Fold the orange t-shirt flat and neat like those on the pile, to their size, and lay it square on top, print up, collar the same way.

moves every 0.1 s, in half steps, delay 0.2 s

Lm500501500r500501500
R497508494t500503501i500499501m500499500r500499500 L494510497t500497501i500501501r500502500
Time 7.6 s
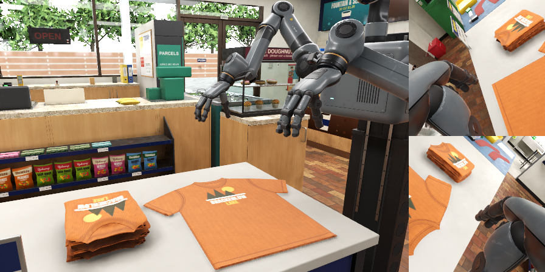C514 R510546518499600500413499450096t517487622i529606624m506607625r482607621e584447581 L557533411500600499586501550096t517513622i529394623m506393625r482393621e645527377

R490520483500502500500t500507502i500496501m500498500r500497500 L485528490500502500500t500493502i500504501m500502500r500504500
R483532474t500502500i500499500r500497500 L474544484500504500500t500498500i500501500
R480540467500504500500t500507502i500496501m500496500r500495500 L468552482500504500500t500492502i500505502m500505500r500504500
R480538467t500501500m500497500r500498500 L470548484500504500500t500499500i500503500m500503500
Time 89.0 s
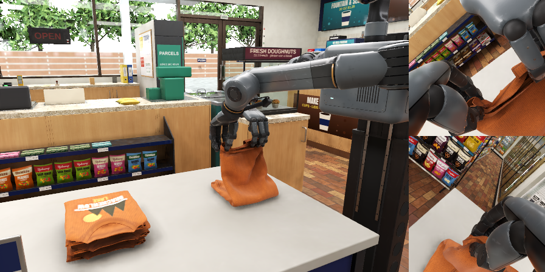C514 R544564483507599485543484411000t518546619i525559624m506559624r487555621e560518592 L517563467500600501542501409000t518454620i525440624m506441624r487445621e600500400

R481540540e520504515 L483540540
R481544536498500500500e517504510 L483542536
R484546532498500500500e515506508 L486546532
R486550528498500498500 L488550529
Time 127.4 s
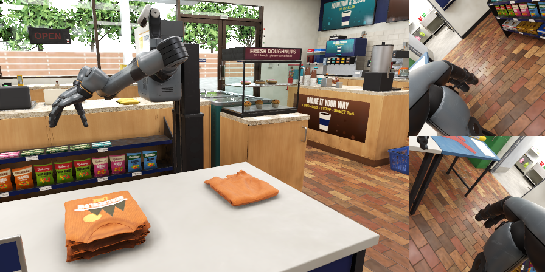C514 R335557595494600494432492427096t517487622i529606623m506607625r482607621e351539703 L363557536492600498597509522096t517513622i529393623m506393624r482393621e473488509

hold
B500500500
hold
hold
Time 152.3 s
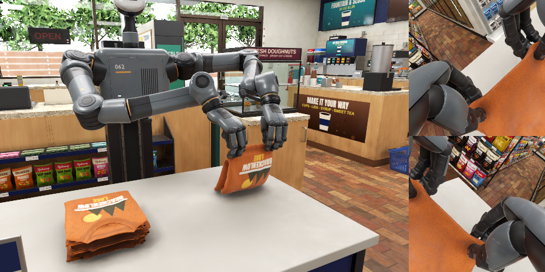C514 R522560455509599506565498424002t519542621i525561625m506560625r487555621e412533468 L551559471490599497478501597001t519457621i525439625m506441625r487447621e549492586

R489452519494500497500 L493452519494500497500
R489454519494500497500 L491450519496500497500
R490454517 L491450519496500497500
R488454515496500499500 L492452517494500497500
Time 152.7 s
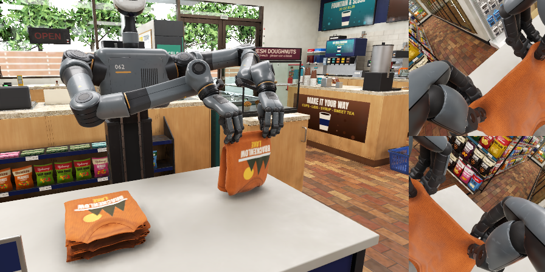C514 R520551459511599502565495424002t519542621i525562625m506560625r487555621e412531467 L549550475492599493478505597001t519457621i525439625m506441625r487447621e548487591

R481456504494500497500 L485454504492500497500
R475460491492500497500 L477456493492500497500
R470462484492500497500 L474458486494500497500
R470462482492500497500 L474458482494500497500
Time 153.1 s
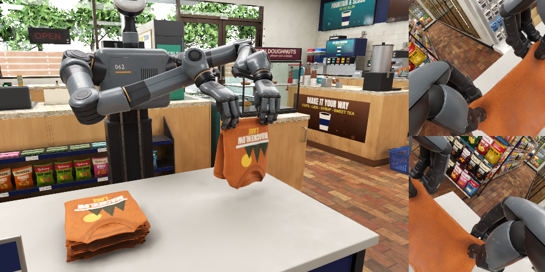C514 R518541462513599498565491425002t519543621i525562625m506560625r487555621e411529466 L547541478494599489478510597001t519457621i525439625m506440625r487447621e545482596

R470462482494500497500 L474458482493500495500
R474464484494500497500 L476462487493500495500
R483478492e487490490 L485476492
L494490497
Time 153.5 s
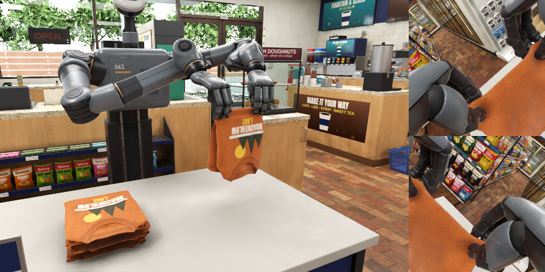C514 R511533458515599493565485425002t519543621i525562625m506560625r487555621e407528463 L541532474497599484478515597001t519457621i525439625m506440625r487447621e545481596

hold
hold
hold
hold
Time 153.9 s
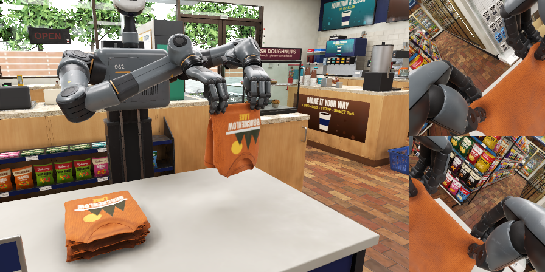C514 R509530457516598492565483425002t519543621i525562625m506560625r487555621e405527462 L538529473498598482479517596001t519457621i525439625m506440625r487447621e545481595

hold
hold
hold
hold
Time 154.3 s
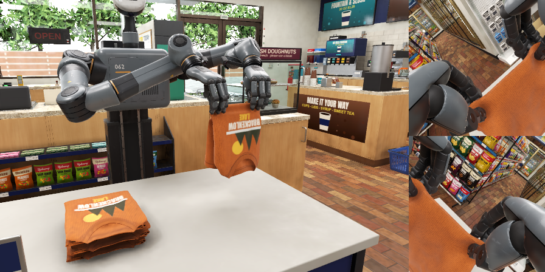C514 R509530457516598492565483425002t519543621i525562625m506560625r487555621e405527462 L538529473498598482479517596001t519457621i525439625m506440625r487447621e545481595

hold
hold
hold
hold
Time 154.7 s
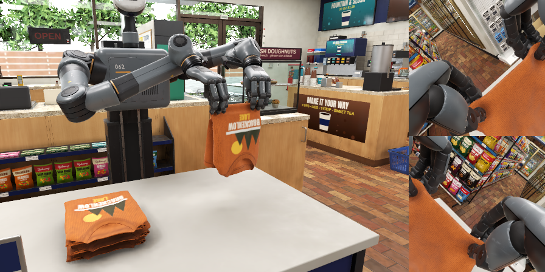C514 R510530457516598492565483425002t519543621i525562625m506560625r487555621e405527462 L539529473498598482479517596001t519457621i525439625m506440625r487447621e545481595

hold
hold
hold
hold
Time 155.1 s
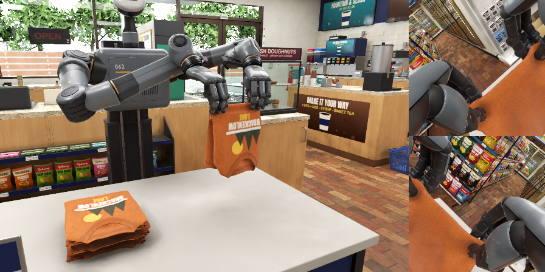C514 R509530457516598492565483425002t519543621i525562625m506560625r487555621e405527462 L539529473498598482479517596001t519457621i525439625m506440625r487447621e545481595

hold
hold
hold
hold
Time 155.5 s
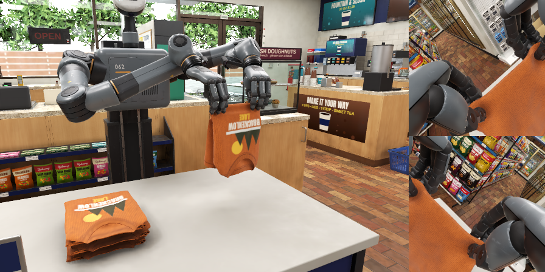C514 R509530457516598492565483425002t519543621i525562625m506560625r487555621e405527462 L538529473498598482479517596001t519457621i525439625m506440625r487447621e545481595

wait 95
R475498473498500500500 L479496473498500500500
R453494445496500499500 L455494446
R441496430 L442492432498500498500e524540425
R441496428498500498500 L443492430497500496500e517534419
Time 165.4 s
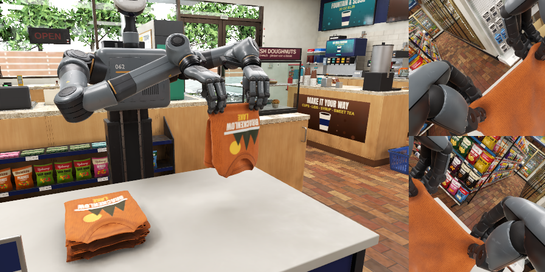C514 R507530454516598491565482426002t519543621i525562625m506560625r487555621e403527461 L536529470497598482479517596001t519457621i525439625m506440625r487447621e546483593

R442496432498500498500 L444492432
R444494434496500499500 L448492437496500499500
R444494434496500499500e441496492 L446492436496500499500
R442494434 L444492434496500497500
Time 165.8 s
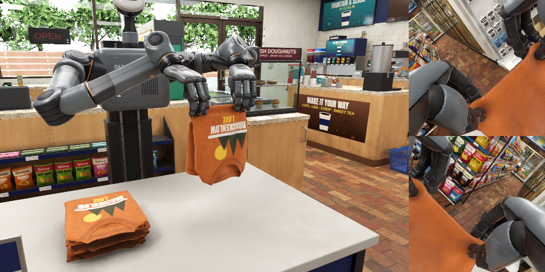C514 R494529439517598489564481426002t519543621i525562625m506560625r487555621e391529459 L523528455499598480479519596001t519457621i525439625m506440625r487447621e550491576

R442494432498502498500 L444494434496500497500
R442496432496502497500 L444494434496500497500
R444496434 L446492434494500497500
R444494434496500499500 L446492434e472504422
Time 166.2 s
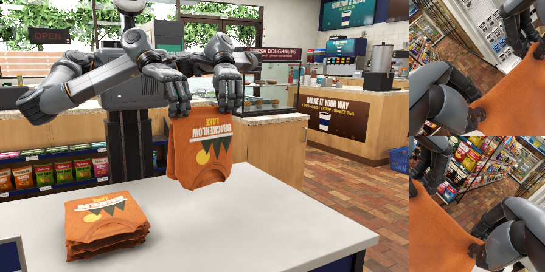C514 R481527423518597487564478426002t519543621i525562625m506560625r487555621e376528458 L510526439500598478480521596001t519457621i525439625m506440625r487447621e548498553

R447498430496500497500 L450496433494500497500
R451500429494500497500 L452498433494500497500
R453502429494500497500 L455502431494500497500
R453502429494502497500 L457502432492500497500
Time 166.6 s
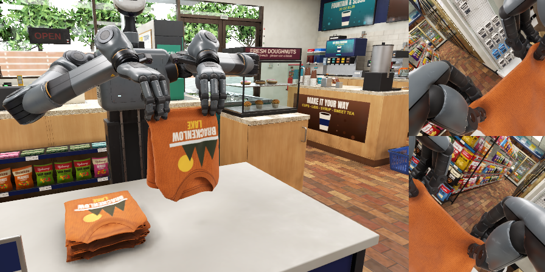C514 R471527410519597484563476427002t519543621i525562625m506560625r487555621e369528458 L500526426501597476480524595001t519457621i525439625m506440625r487447621e543499540

R453504429494502497500 L457502432492500497500
R453502429494500497500m500489495e473490503 L455500431492500497500
R453504429494500497500e478488501 L455500431494500497500m500512495
R453502429494500497500e482490502 L455500431494500497500
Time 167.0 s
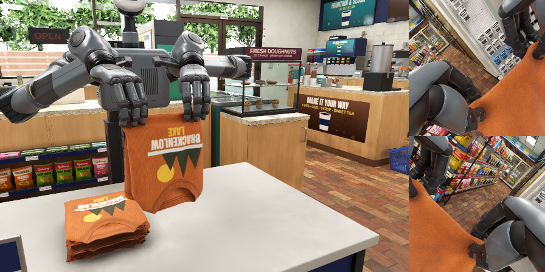C514 R460527394521596480563471428002t519543621i525562625m506560625r487555621e362526459 L489526409503596472481528594001t519457621i525439625m506440625r487447621e530502523

R453502429495500495500 L455502431492500497500
R455504431495500495500 L458502436492500497500t503474487i498523491
R461510444 L464506449494500497500e444498462
R469512460496502499500 L473510460494498497500e455498474
